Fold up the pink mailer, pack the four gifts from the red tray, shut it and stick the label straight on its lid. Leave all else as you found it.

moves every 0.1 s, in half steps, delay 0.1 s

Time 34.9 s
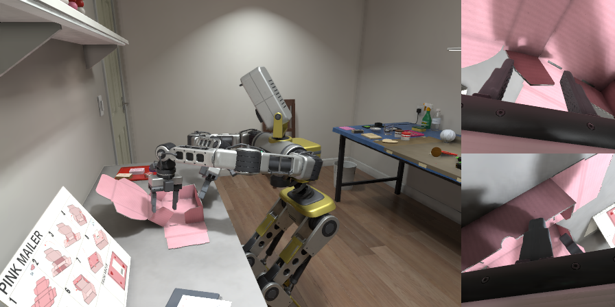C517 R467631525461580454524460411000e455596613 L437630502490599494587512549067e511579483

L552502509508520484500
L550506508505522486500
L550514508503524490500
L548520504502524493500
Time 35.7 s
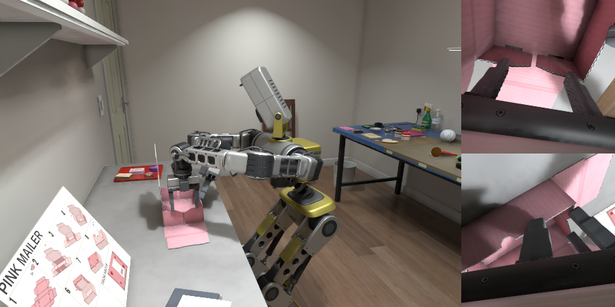C517 R467631525461580454524460411000e454596613 L454631505499600500597501525077e519579473

R504490505508498494500
R507476510510498493500 L502524499
R504476509506498495500
R502488503
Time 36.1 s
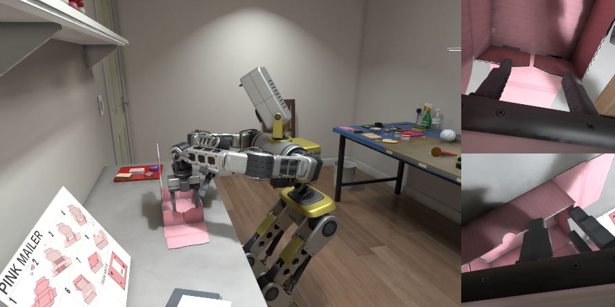C517 R468628526464583457523464410000e455594613 L455632505501600500597499525071e519580473

hold
hold
hold
hold
R497500537508498494500
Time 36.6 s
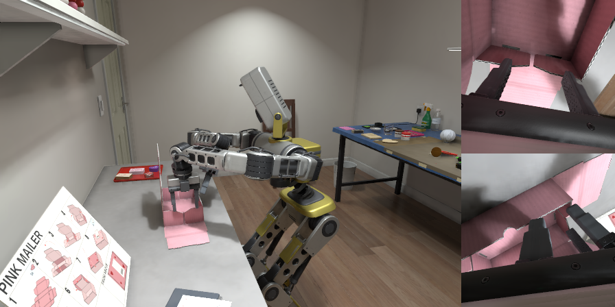C517 R468626527465584458524464410000e455593613 L455632505501600500597499525071e519580473

R494496576517496490500
R490492604523494488500 L495522496
R490492614527494485500
R484496613524496485500
